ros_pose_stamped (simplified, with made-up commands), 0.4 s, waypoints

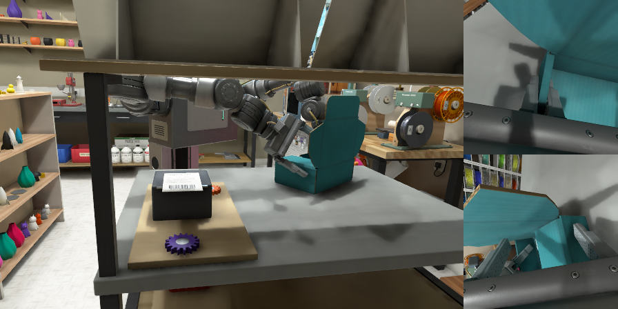R 669 -87 103, 58 62 -54, -2 -64 -76, 100. L 666 109 32, 56 -1 -83, -2 -100 0, 9. Base. Camera 1087 -806 289, -69 69 -23, 70 71 3
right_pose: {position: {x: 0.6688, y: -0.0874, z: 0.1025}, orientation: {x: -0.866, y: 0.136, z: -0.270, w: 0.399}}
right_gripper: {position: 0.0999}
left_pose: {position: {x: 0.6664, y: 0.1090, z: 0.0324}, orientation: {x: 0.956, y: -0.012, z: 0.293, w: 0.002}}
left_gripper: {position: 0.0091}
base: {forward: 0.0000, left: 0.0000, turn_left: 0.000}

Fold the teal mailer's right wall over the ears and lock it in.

right_pose: {position: {x: 0.6730, y: -0.1005, z: 0.0772}, orientation: {x: -0.877, y: 0.125, z: -0.270, w: 0.378}}
right_gripper: {position: 0.0599}
left_pose: {position: {x: 0.6663, y: 0.1078, z: 0.0325}, orientation: {x: 0.956, y: -0.013, z: 0.293, w: 0.000}}
left_gripper: {position: 0.0000}
